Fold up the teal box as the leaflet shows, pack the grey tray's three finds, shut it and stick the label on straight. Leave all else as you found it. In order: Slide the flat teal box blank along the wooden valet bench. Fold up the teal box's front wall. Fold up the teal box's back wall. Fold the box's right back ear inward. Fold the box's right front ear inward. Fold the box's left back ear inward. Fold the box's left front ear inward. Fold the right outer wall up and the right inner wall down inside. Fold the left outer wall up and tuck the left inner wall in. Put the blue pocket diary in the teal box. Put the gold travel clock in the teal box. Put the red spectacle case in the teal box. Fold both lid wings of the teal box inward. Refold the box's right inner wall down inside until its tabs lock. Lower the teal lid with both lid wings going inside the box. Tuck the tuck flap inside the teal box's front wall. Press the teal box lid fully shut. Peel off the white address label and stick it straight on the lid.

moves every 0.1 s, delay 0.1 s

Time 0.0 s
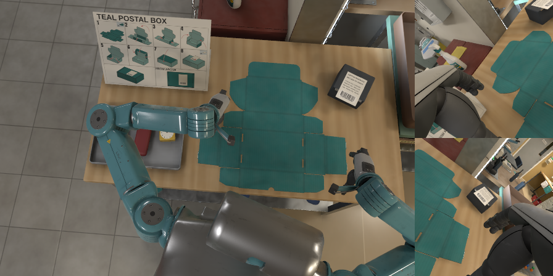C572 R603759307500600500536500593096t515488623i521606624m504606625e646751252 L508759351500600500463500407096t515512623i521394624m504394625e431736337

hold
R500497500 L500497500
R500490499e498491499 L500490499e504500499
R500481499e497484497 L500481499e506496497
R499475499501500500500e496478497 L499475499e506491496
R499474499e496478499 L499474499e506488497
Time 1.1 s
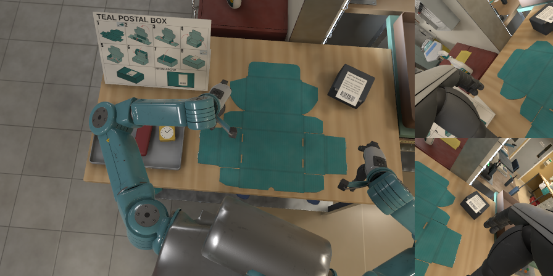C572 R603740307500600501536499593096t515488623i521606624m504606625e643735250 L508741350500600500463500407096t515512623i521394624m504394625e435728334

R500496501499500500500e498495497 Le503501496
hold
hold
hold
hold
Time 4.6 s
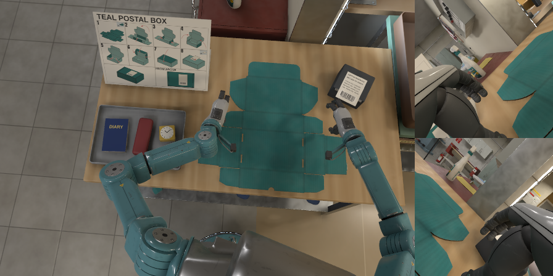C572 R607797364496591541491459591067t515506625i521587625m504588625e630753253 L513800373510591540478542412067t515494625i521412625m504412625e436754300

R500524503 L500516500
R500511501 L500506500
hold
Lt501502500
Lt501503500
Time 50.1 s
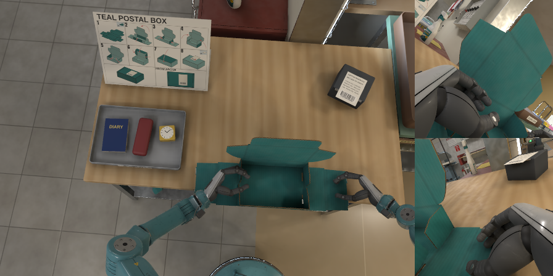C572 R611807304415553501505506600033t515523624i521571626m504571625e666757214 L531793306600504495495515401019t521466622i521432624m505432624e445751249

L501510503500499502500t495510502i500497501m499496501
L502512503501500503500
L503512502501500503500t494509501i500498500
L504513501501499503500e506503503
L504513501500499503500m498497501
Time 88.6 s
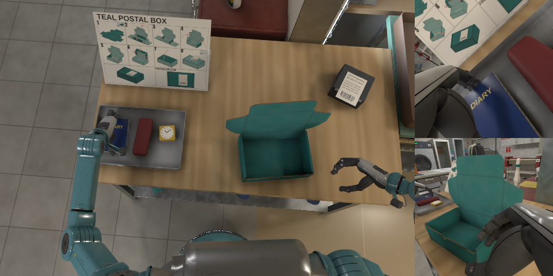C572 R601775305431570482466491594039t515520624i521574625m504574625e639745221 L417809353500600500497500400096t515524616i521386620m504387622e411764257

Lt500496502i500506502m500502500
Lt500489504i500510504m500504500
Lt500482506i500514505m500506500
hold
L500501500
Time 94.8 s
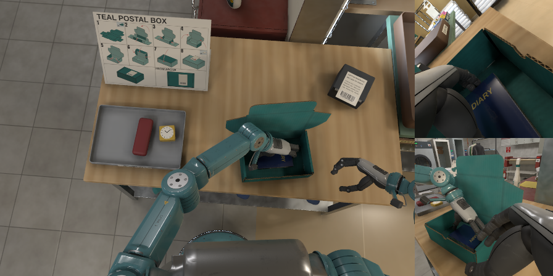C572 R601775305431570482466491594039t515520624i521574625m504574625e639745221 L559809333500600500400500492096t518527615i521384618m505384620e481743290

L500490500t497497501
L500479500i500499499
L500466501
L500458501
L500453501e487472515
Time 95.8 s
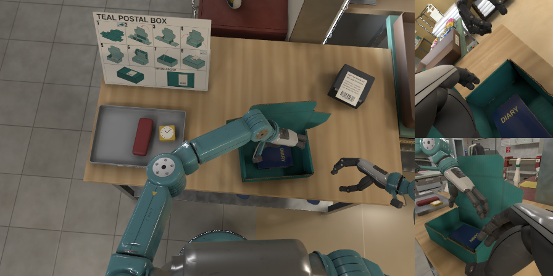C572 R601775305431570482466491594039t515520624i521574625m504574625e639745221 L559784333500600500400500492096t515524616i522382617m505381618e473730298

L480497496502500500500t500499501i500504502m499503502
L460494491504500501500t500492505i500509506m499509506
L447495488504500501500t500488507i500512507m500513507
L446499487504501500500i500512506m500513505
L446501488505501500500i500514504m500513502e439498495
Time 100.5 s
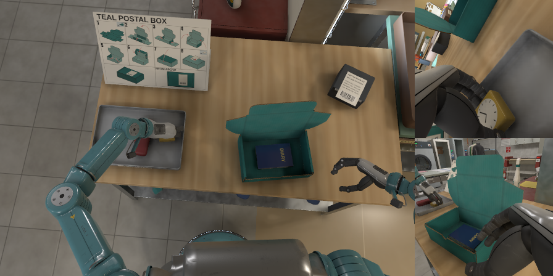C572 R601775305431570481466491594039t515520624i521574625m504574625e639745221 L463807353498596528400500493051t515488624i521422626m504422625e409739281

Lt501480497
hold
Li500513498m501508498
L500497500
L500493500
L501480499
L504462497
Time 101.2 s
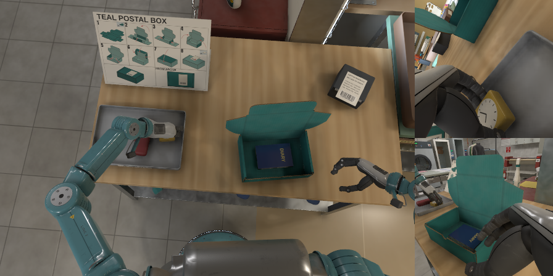C572 R601775305431570481466491594039t515520624i521574625m504574625e639745221 L464805353498596527400500493050t516488624i521422626m504422625e408737281

L514457491
L529469481e493482502
L540482474e498487504
L544488471
L546491471
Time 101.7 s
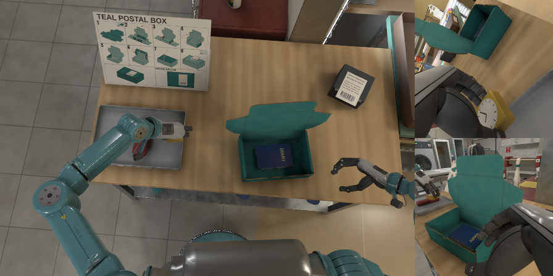C572 R601775305431570482466491594039t515520624i521574625m504574625e639745221 L474790346498596528400500493050t516488624i521422626m504422625e405730281

L546493470
L547492473
L548493476
L550494481
L553495487
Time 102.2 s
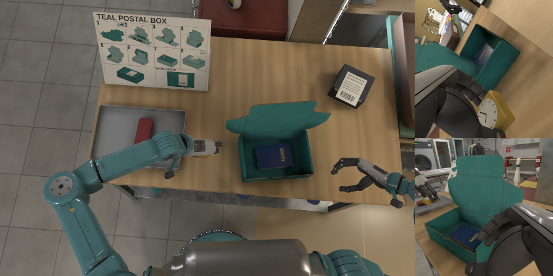C572 R601775305431570481466491594039t515520624i521574625m504574625e639745221 L498785331498596528400500493050t516488624i521422626m504422625e412730287

L554496495e543503522
L554498503500499500500e547501520
L554499509e550502517
L553501512e552502513
L552501515500500499500e553501510
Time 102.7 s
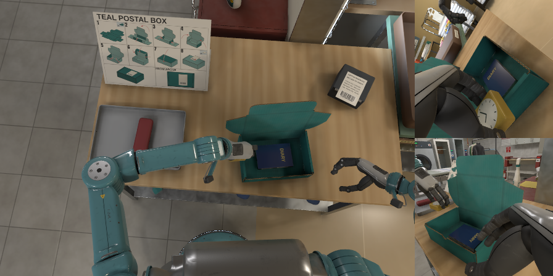C572 R601775305431570481466492594039t515520624i521574625m504574625e639745221 L527784330497596527400499492050t516488624i521422626m504422625e435732297

L552500516
L540500513
L520500506
L504500502
Lt500480497
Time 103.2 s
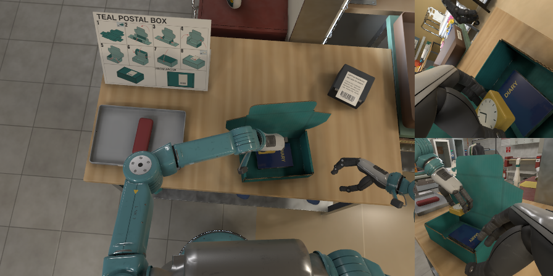C572 R601775305431570481466491594039t515520624i521574625m504574625e639745221 L549784336498596527400500492050t516488624i521422626m504422625e458732300

hold
hold
L501510508
L502521514
L502528510
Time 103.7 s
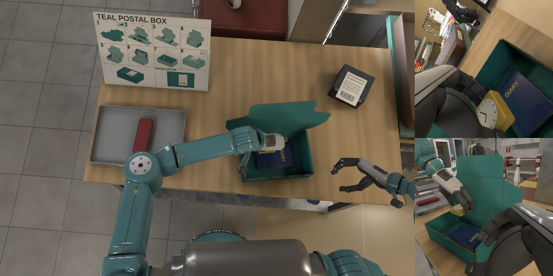C572 R601775305431570482466491594039t515520624i521574625m504574625e639745221 L549785337498596527400500492050t515488624i521422626m504422625e458732300

L501529504
L500527500
L500524499
L500519500
L500514500
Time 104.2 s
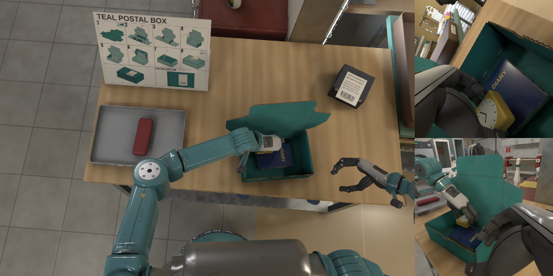C572 R601775305431570482466491594039t515520624i521574625m504574625e639745221 L549800339498596527400500492050t515488624i521422626m504422625e462740297

L500508500
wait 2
Lt500485499i500510499m500506499
Lt500495500i500503500m500502500
Lt500501500i500499500m500499500
Lt500501500i500498500
Lt500501500i500498500m500498500
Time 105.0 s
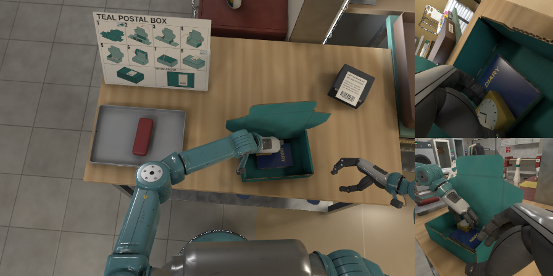C572 R601775305431570482466491594039t515520624i521574625m504574625e639745221 L549803340498596527400500492054t515490625i521421626m504421626e463741296

Lt500502500i500498500m500497500
Lt500504500i500496500m500495500
Lm500497500
Lt500500499i500496500m500497500
Lt500498500
L500498500i500499500
L500489500
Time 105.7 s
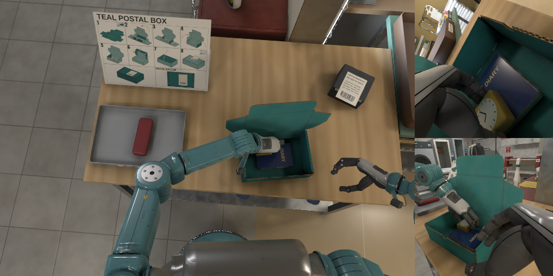C572 R601775305431570481466491594039t515520624i521574625m504574625e639745221 L549803340498596527400500492061t515492624i521415626m504416626e463741296

L500479500e495487506
L501471496
L501468493
L500466491
L497468491
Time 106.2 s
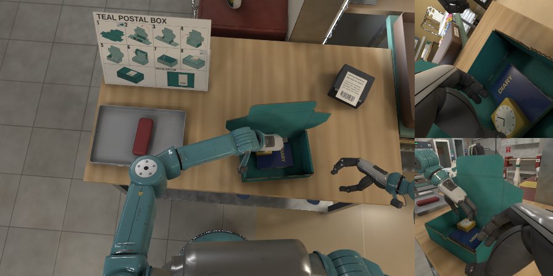C572 R601775305431570481466491594039t515520624i521574625m504574625e639745221 L549789337498596528400501492061t515491625i521415626m504416626e459734299

L482476489498501501500
L464486486495503501500
L452495485494505500500e451496498
L448500484494505500500
L447502485494505500500
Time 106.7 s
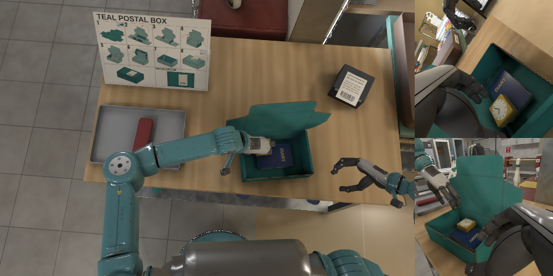C572 R601775305431570482466491594039t515520624i521574625m504574625e639745221 L534782331499597522400500497061t515491625i521415626m504415626e445731300

L447502488493505500500
L446503494494504501500
L445505499494504501500
L446506505495503500500
L447507510496503500500e471498483
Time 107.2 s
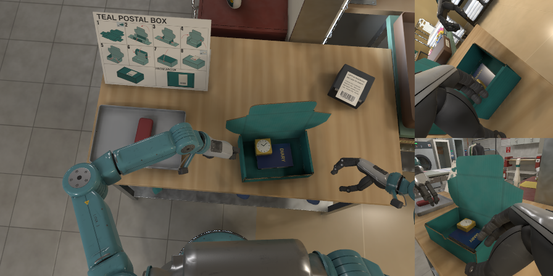C572 R601775305431570482466491594039t515520624i521574625m504574625e639745221 L506783327500599512400499505061t515491625i521415626m504415626e421731292

L448508514496503501500e477497485
L449508518497502501500e483499488
L450508519497502500500e487501490
L450508520497502500500
L449507520497502501500
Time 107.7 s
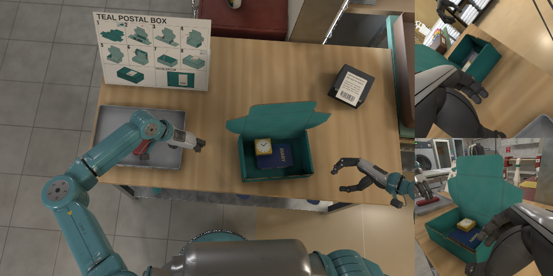C572 R601775305431570482466491594039t515520624i521574625m504574625e639745221 L479787335501600507400500509061t515491625i521415626m504415626e409731285

L450508519498502501500
L450508519498502501500
L450508520497502501500
L450508520497502501500
L454507519498502500500
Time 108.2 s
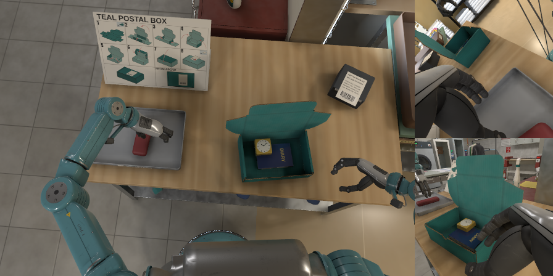C572 R601775305431570482466491594039t515520624i521574625m504574625e639745221 L452791345500600501401500513061t515491625i521415626m504415626e409732284

L470504512
L489501505500501501500
hold
hold
L497511501500499501500t500503500i500497500m500497500
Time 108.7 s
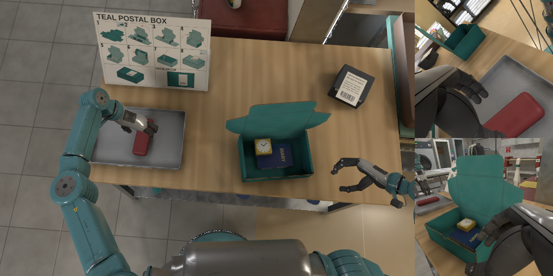C572 R601775305431570481466491594039t515520624i521574625m504574625e639745221 L442793349500600500401500515061t515491625i521415626m504415626e414731288

L494521503500498500500t500504500i500496500m500496500
L496525502500498500500m500496500
L498521502
L500520500
L500518500
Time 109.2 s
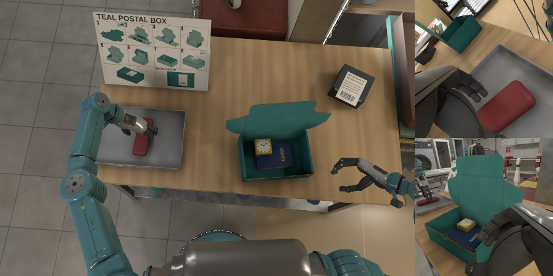C572 R601775305431570482466491594039t515520624i521574625m504574625e639745221 L440803350500600500401500512068t515495625i521412626m504411625e419735290

L500511500
L500504500
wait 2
Lt500498500i500501500m500503500
Lt500495500i500503500m500505500
hold
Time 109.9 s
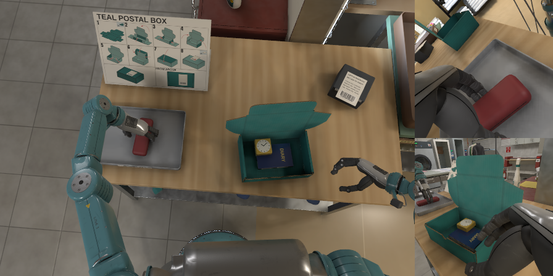C572 R601775305431570481466491594039t515520624i521574625m504574625e639745221 L440807350500600500401500512068t515495625i521412626m504412626e422737291

Lt500496500i500503500m500505500
Lt500496500i500504500m500505500
Lt500496500m500505500
Lt500496500i500504500m500505500
Lt500496500i500504500m500505500
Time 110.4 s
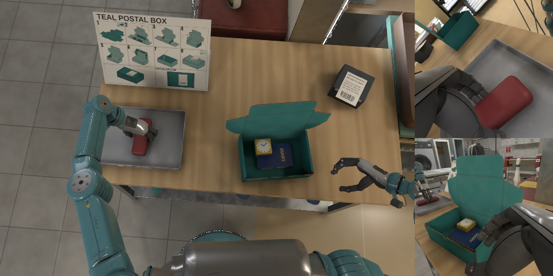C572 R601775305431570482466491594039t515520624i521574625m504574625e639745221 L440807350500600500401500512054t515488625i521417626m504420626e422737291

Lt500496500i500504500m500506500
Lt500501500i500505500m500500499
Li500505500
Li500506500
Lt500492499i500504499m500504500
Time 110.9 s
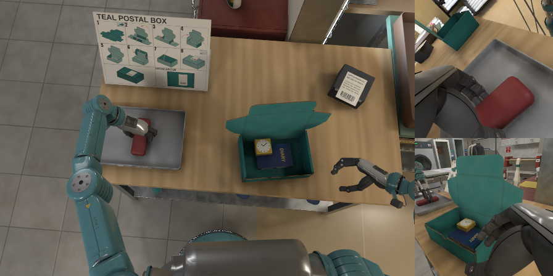C572 R601775305431570482466491594039t515520624i521574625m504574625e639745221 L440806350500600500401500512050t515488625i521423626m504422625e422737291

Lt501484498i499507498m500506499
Lt501478497i499510498m500508499
Lm500506499
Li500512498m500508499
hold
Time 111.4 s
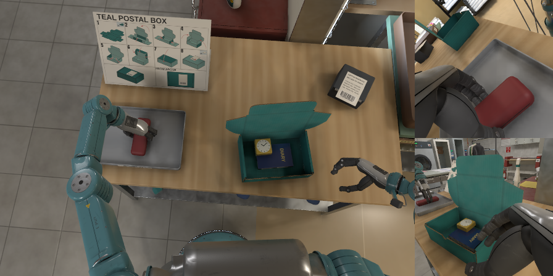C572 R601775305431570482466491594039t515520624i521574625m504574625e639745221 L440807350500600500401500512047t515485624i521424625m504424625e422737291

hold
L500495500
L501488500e490492498
L503470500500497500500
L508457498500493500500
L517463495500485500500
L527477492500478500500
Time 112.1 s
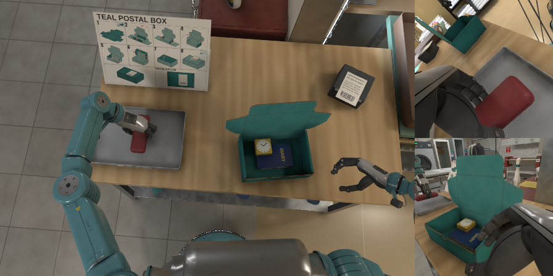C572 R601775305431570481466491594039t515520624i521574625m504574625e639745221 L443793350499600500400499505047t515485625i521424625m504424626e410731285

L532489490500475499500
L533493490500474499500e480494483
L533494490500473499500
L534494489500473499500
L535495489500474499500
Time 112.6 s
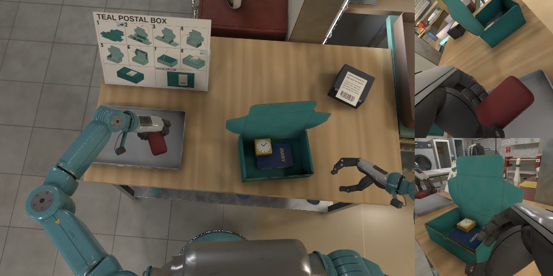C572 R601775305431570481466491594039t515520624i521574625m504574625e639745221 L457788345499600500407499464047t515485625i521424625m504424626e401729278

L535495489500474499500
L535496489499474499500
L536496489499473499500
L536496490500473499500
L537496490501473500500
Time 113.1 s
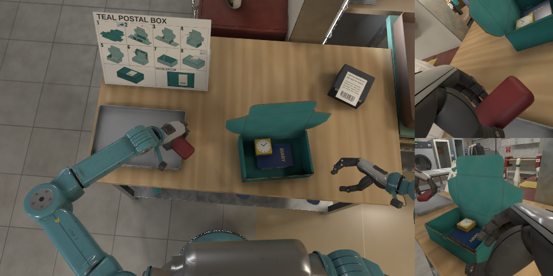C572 R601775305431570481466491594039t515520624i521574625m504574625e639745221 L475786339499600499433499426047t515485625i521424625m504424626e402728279

L537497490500473500500
L538497489500473500500
L539498489500473499500
L539497489501473499500e548513522
L539498488500474500500e555510521
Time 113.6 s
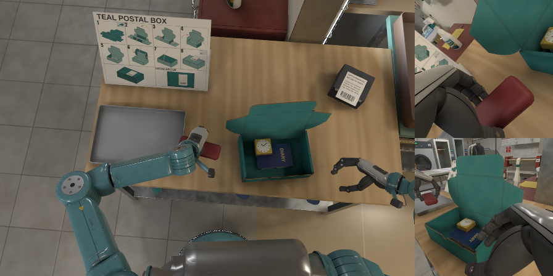C572 R601775305431570481466491594039t515520624i521574625m504574625e639745221 L497785333500600499480500402047t515485625i521424625m504424626e423737291

L537497489500476501500
L523499493500484500500
L508499497
hold
hold
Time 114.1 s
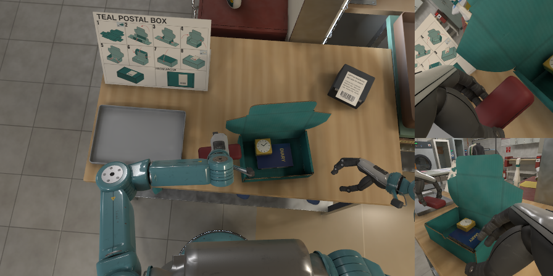C572 R601775305431570481466491594039t515520624i521574625m504574625e639745221 L510784329500600500509500400047t515485625i521424625m504424626e438740295

B499499500
B498493500
L500500500 B495481500
B491467500
L504500500500500501500 B488456500
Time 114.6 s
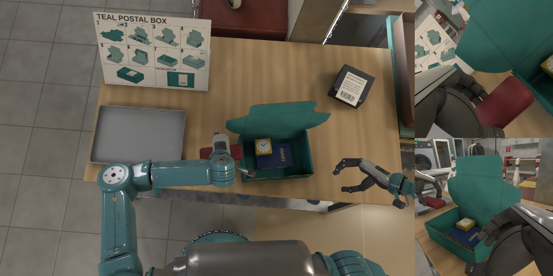C572 R606775304432571481466492594039t515520624i521574625m504574625e647745220 L514784328501600500508500400047t515485625i521424625m504424626e446740294

B486448500
Lm501508497 B484443500
B484441499
B485443499
B486449500
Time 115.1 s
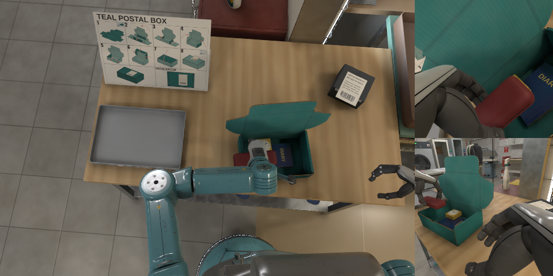C572 R633775299431570482466491594039t515520624i521574625m504574625e671745215 L542784323500600500508500400047t515485625i521424625m504424625e471740289

L498500500 B488458500
B492470500
B495483500
hold
hold
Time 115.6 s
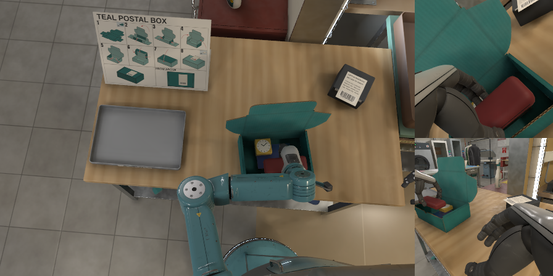C572 R655775295431570482466491594039t515520624i521574625m504574625e692745211 L563784319500600500508500400047t515486625i521424625m505424625e492740285

hold
hold
hold
hold
hold
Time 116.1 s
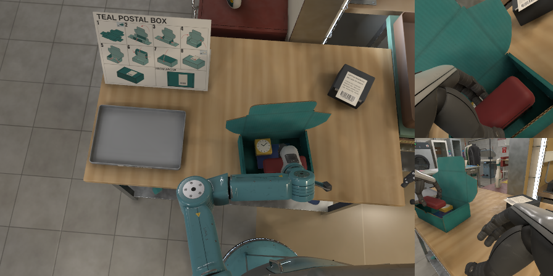C572 R654775295431570482466491594039t515520624i521574625m504574625e692745211 L562784319500600500508500400047t515486625i521424625m505424625e491740285

L501504511
L502510521
L502516521
L502520515
L501524507
